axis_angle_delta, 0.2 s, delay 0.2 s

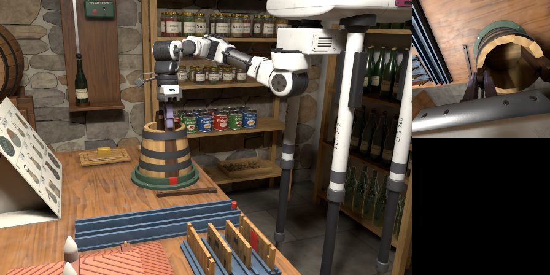R 658 -12 204, 0 13 -99, 1 -99 -13, 13. Base. Camera 935 1109 502, -33 -90 -29, -94 33 2

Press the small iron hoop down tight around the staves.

position: 0.0 0.2 -1.8; rotation: 0.90 0.41 -0.17 0.2; gripper: 1.3
base: 0.0 0.0 0.0
